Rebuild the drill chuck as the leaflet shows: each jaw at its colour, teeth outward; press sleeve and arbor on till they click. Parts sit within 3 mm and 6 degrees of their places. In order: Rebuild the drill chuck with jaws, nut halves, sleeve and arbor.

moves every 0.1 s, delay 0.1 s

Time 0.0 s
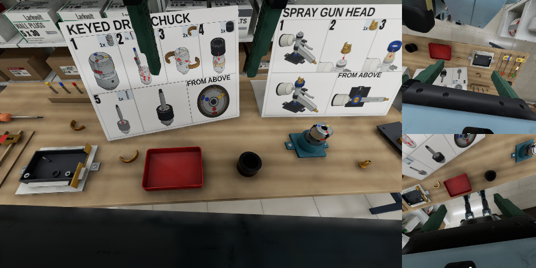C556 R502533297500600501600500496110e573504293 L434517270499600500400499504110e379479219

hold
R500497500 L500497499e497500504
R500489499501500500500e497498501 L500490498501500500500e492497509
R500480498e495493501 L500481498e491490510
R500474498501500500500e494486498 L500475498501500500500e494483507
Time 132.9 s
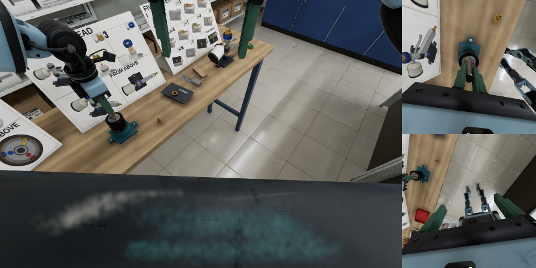C556 R502538316500600501600500496110e570517305 L426601342501600499569499427015e382514287

L500501500500501500520
hold
hold
hold
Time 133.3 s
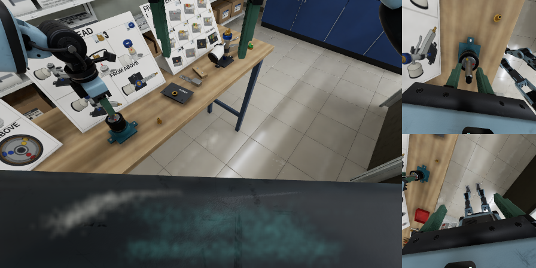C556 R502539316500600501600500496110e570517306 L426602342501600500568499427035e382514288

hold
hold
hold
L500488499
L500477499
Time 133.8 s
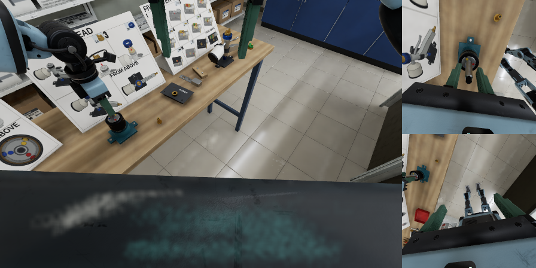C556 R502539316500600501600500496110e570517306 L426601342501600499568499427035e382514288

L501471499
L501470496
L501471487
L501474476e487492480
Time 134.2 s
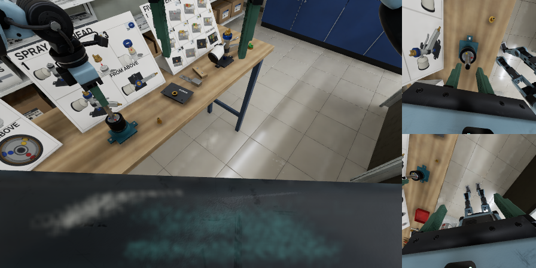C556 R502539316500600501600500496110e570517306 L426589341501600500568499427035e381509284

L502477468e483495477
L503480464
L503484469
L501490477499499500500
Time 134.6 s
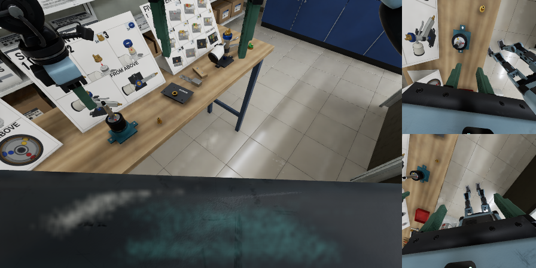C556 R502538316500600501600500496110e570517306 L427579327501600500568500426035e375506274

L501494489
L500498497
L500500500
hold
hold
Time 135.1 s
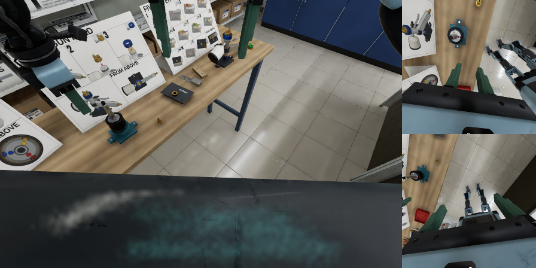C556 R502539316500600501600500496110e570517306 L427577322501600499568499427035e372506270

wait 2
L499499501
hold
L500500500
hold
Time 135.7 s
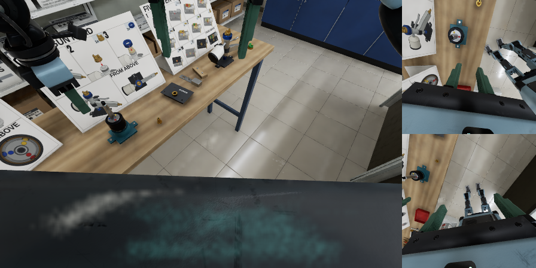C556 R502539316500600501600500496110e570517306 L427577322501600499568499427035e372506270

hold
hold
hold
hold
